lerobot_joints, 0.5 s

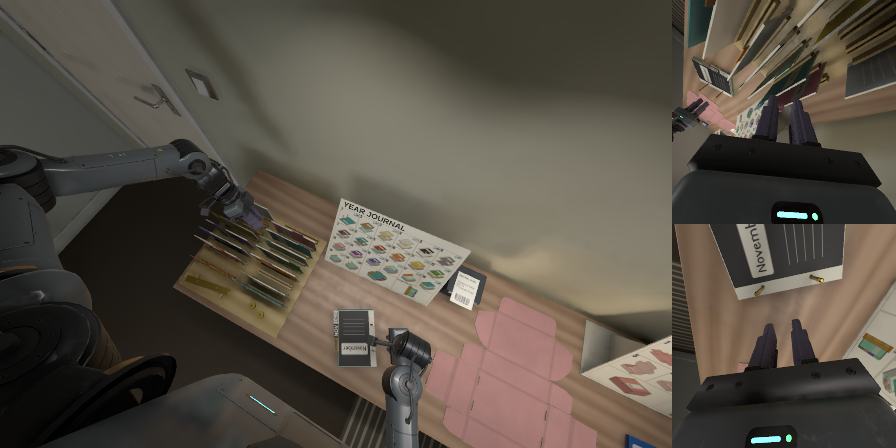R joints -27 3 -19 107 19 -80 61, 244 -156 99, -2 3 -100, 88 47 0, 24. L joints 57 75 -94 92 -49 18 54, 361 402 224, -3 -47 -88, 76 56 -32, 20. Torso joints 755. Base. Head 29 68. Camera 210 27 983, 33 18 -93, 48 -88 0
{"right_j1.pos": -26.9, "right_j2.pos": 3.3, "right_j3.pos": -18.8, "right_j4.pos": 106.7, "right_j5.pos": 19.3, "right_j6.pos": -79.8, "right_j7.pos": 61.0, "right_grip.pos": 25, "left_j1.pos": 57.1, "left_j2.pos": 75.0, "left_j3.pos": -93.6, "left_j4.pos": 92.0, "left_j5.pos": -49.2, "left_j6.pos": 18.1, "left_j7.pos": 54.5, "left_grip.pos": 21, "t1.pos": 755.0, "forward.pos": 0.0, "left.pos": 0.0, "turn_left.pos": 0.0, "pan.pos": 28.6, "tilt.pos": 68.2}

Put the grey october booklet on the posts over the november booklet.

{"right_j1.pos": -26.9, "right_j2.pos": 3.3, "right_j3.pos": -18.8, "right_j4.pos": 106.7, "right_j5.pos": 19.3, "right_j6.pos": -79.8, "right_j7.pos": 61.0, "right_grip.pos": 25, "left_j1.pos": 65.8, "left_j2.pos": 66.4, "left_j3.pos": -99.1, "left_j4.pos": 75.2, "left_j5.pos": -58.0, "left_j6.pos": 5.3, "left_j7.pos": 21.7, "left_grip.pos": 21, "t1.pos": 755.0, "forward.pos": 0.0, "left.pos": -0.2, "turn_left.pos": 0.0, "pan.pos": 28.6, "tilt.pos": 68.2}
